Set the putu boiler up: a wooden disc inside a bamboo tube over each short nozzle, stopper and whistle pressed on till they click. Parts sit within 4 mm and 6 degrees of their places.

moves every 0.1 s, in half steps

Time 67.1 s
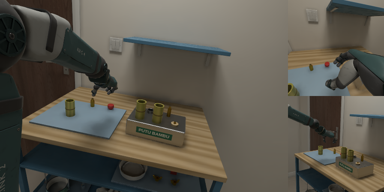C522 R462573424458581542571500571057t515511624i524583625m506583625e456507296

R394526519503482505500
R394530522505482504500
R399534523503482503500
R413536521500486503500
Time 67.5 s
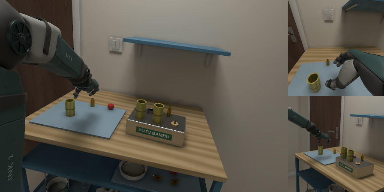C522 R440580429451579538561500579057t515511624i524583625m506583625e453508302

R429536520500490503500
R452530515502492501500
R473522511502496501500
R488512505
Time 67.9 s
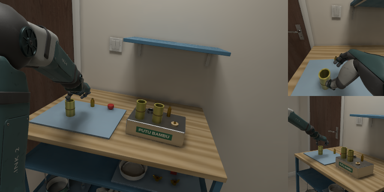C522 R429587432448578535556500583057t515511624i524583625m506583625e451510308

hold
R497502500
hold
R500500500
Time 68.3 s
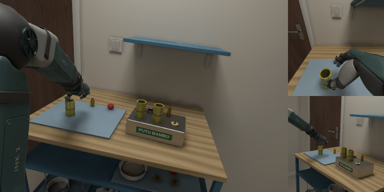C522 R429587432448578535556500583057t515511624i524583625m506583625e451511309

R499504502500500500500
R495510503
R485522509500498500500
R479532513500496500500
